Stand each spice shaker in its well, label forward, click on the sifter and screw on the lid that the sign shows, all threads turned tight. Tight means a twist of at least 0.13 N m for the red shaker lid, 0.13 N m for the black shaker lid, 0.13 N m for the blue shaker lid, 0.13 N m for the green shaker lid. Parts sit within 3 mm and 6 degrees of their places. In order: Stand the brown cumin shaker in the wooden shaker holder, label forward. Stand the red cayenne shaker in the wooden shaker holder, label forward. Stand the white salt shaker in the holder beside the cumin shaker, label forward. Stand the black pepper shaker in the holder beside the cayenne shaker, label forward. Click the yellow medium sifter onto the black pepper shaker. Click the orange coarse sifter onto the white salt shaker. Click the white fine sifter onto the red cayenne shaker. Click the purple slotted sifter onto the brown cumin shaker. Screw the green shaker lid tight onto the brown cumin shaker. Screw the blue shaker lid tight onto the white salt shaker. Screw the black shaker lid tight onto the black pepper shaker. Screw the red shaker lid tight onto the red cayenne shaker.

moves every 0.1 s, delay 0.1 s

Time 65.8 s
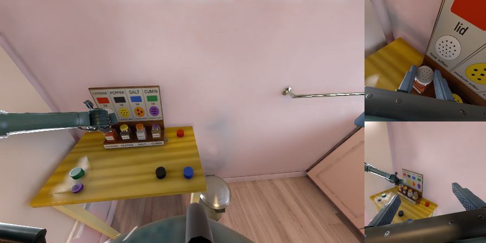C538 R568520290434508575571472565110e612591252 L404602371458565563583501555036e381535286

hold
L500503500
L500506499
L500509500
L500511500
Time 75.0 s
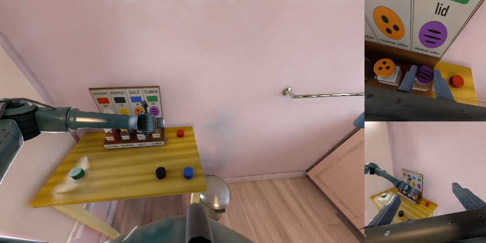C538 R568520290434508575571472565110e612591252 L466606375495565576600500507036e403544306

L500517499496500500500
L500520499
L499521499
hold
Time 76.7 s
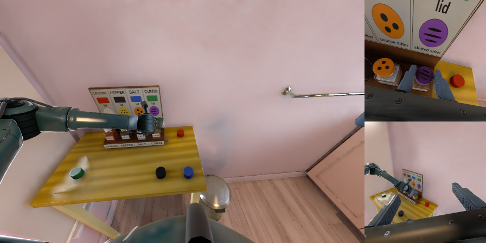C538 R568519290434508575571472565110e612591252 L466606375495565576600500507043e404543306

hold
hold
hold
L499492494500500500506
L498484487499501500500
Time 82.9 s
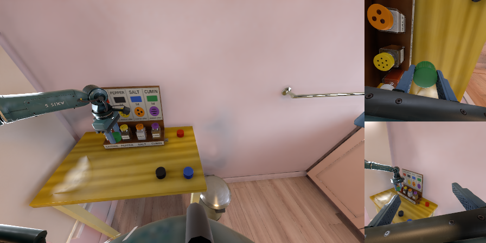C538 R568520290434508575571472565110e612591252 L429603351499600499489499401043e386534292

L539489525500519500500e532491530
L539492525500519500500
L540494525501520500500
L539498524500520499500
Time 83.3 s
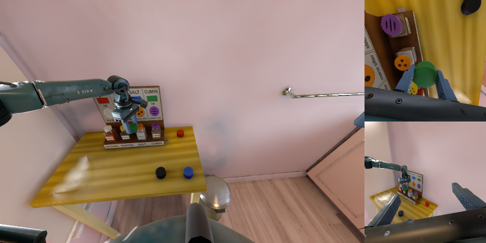C538 R568520290434508575571472565110e612591252 L444600360499600499464499407043e397532301

L539502525500519499500
L537506524500518500500
L533509521501516500500
L525509516501513500500
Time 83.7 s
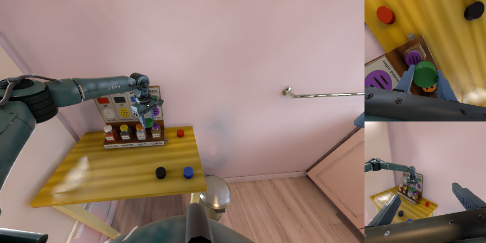C538 R568520290434508575571472565110e612591252 L460601370499600499440498420043e414534311

L513507509
L504502503
L500500500
hold
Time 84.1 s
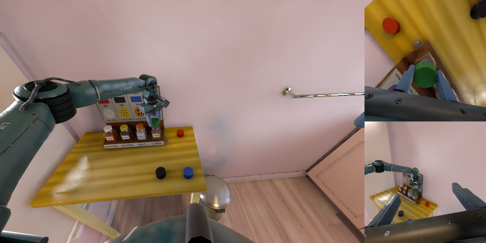C538 R568520290434508575571472565110e612591252 L465604374499600499433499426043e422536314

hold
L500500500500501500500
hold
L499502499
L500504500
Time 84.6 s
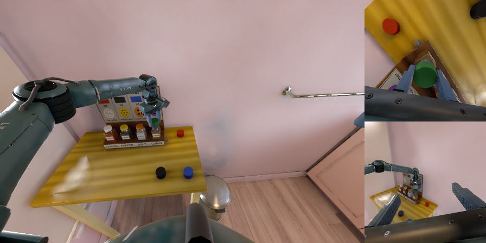C538 R568520290434508575571472565110e612591252 L465604374499600499433499426043e422536314

L500506500
L500506500
L500504500
hold
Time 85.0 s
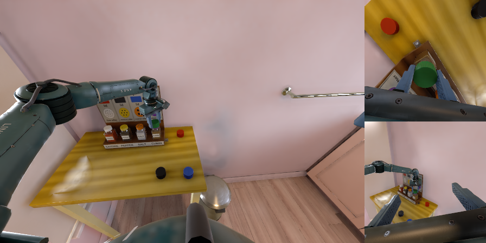C538 R568520290434508575571472565110e612591252 L465606374499600499433499426043e422537314

hold
L500505500
L500510500
L500510500
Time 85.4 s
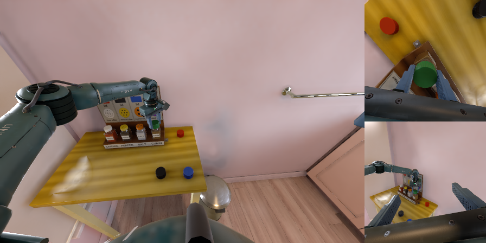C538 R568520290434508575571472565110e612591252 L465608374499600499433499426043e422538314

L500507500500503500500
L500504500500518500500
L500503500500535500500
L500503500500544500500
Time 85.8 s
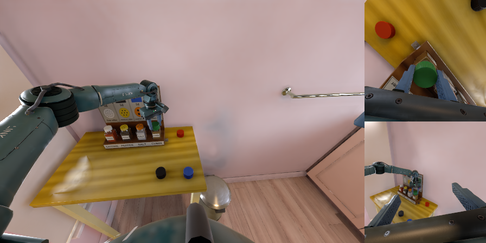C537 R568520290434508575571472565110e612591253 L465610374499600500421499439043e423540315

L500503500500545500500
L500503500500546500500
L500503500500546500500e500501500
L500503500500546500500
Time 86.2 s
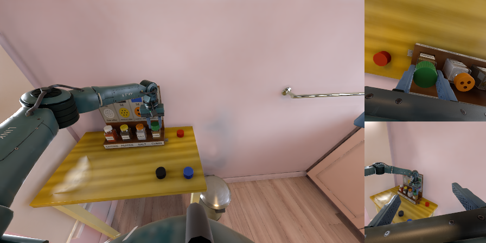C538 R568520290434508575571472565110e612591252 L465610374499600500400499509043e422541315

L500503500500543500500
L500503500500529500500
L501503500500511500510
L501503500500485500508
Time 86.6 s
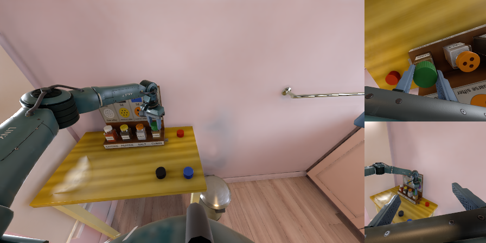C538 R568520290434508575571472565110e612591252 L465610374499600500412499548043e422541315

L500502500500464500500
L500499500500454500500
L500499500500451500500e501496500
L500500500500451500500
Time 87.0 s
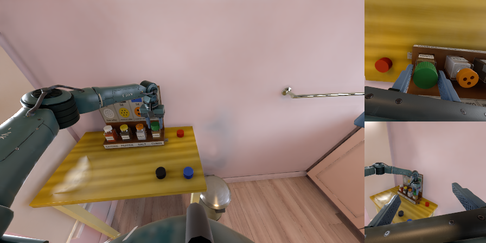C538 R568520290434508575571472565110e612591252 L465610374499600499401499489051e422541315

L500500500500452500500
L500500500500452500500
L500499500500454500500
L500499500500469500500
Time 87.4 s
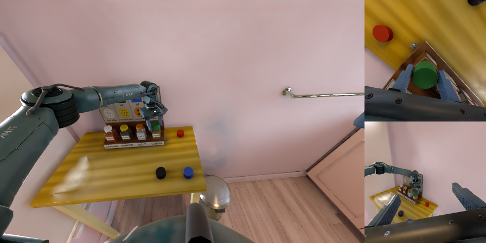C538 R568520290434508575571472565110e612591252 L465610374499600499426499433051e423540315

L500500500500489500490
L500500500500516500500
L500500500500537500500
L501500500500547500500
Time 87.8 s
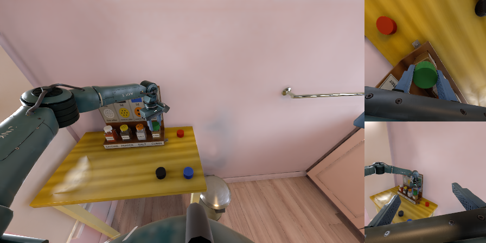C538 R568520290434508575571472565110e612591252 L465610374499600499426499432044e423540315

L501500500500549500500e501498500
L501501500500549500496
L501501500500548500500
L500501500500549499500
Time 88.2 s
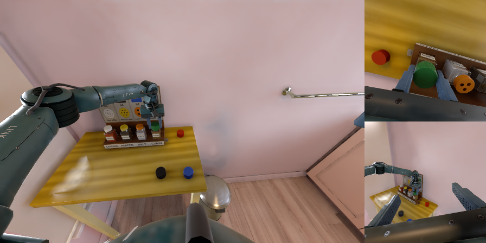C538 R568520290434508575571472565110e612591252 L465610374498600500400498506044e423540315

L500501500500546499500
L501500500500530500500
L501500500500511500510
L500500500500485500508
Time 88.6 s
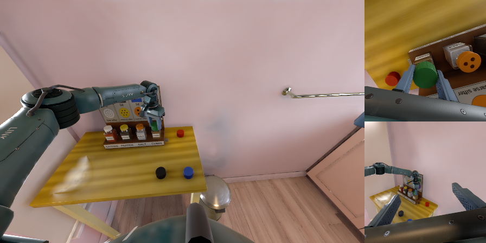C538 R568520290434508575571472565110e612591252 L465610374499600500413499549044e422541315

L500500500500463500500
L500500500500453500500
L500500500500451500500
L500500500500451500500
